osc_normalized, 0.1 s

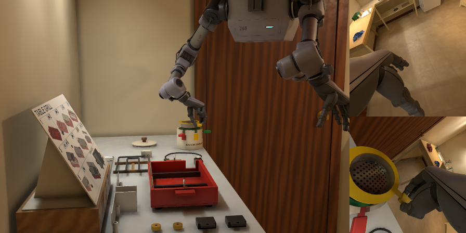R 100 -288 999, 12 25 -96, -86 52 2, 16, tips 15 31 124, 22 61 126, 5 61 125, -12 43 56, -28 40 51. L 562 423 1120, 25 2 -97, 72 -67 17, 96, tips 15 12 123, 26 -105 124, 5 -106 125, -16 -106 122, -40 -102 103. Base. Camera 1795 610 1334, -84 -52 -15, -52 85 -1

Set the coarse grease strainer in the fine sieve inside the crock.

[0.001, 0.000, -0.026, -0.002, 0.004, 0.003, 0.98, 0.000, 0.000, 0.000, 0.000, 0.000, 0.000, 0.000, 0.000, 0.000, 0.000, 0.000, 0.000, 0.000, 0.000, 0.000, 0.000, 0.000, 0.000, 0.000, 0.000, 0.000, -1.00, 0.000, 0.000, 0.000, 0.000, 0.000, 0.000, 0.000, 0.000, 0.000, 0.000, 0.000, 0.000, 0.000, 0.000, 0.000, 0.000, 0.000, 0.000]
